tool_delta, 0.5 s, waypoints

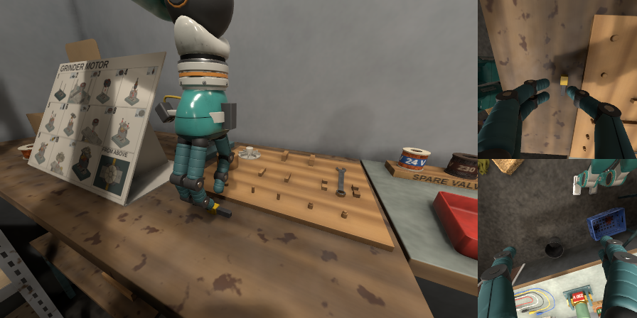R 393 2 -203, 0 100 0, -72 0 70, 126, tips 0 -75 146, 12 74 147, -12 74 147. L -45 148 224, -1 100 -3, 45 4 89, 26, tips 0 24 146, 12 -20 147, -12 -20 146. Base. Head 44 23. Camera 198, 0 38 92, 100 0 0

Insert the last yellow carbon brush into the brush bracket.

R500500501500500500500 L499506497495500499498t500498499i500500500m500500500 B500500500
